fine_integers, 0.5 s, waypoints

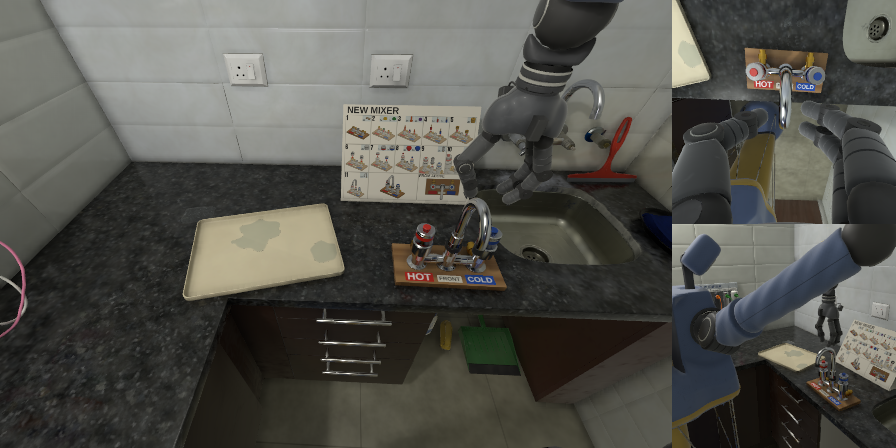R 529 -338 297, 1 0 -100, -17 -99 -1, 42, tips 0 -33 176, 15 31 178, -15 32 178. Base. Head -6 44. Camera 136 -16 619, 71 -7 -70, -10 -99 0
52924,-33849,29741,-31247,2663,-123,4201,0,-3280,17599,1517,3140,17773,-1517,3203,17759,0,0,0,-1021,7657

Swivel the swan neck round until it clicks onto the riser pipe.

50697,-32307,36363,-31269,2657,-99,4157,0,-3294,17596,1517,3087,17761,-1517,3181,17761,0,-1,-3,-1003,7658
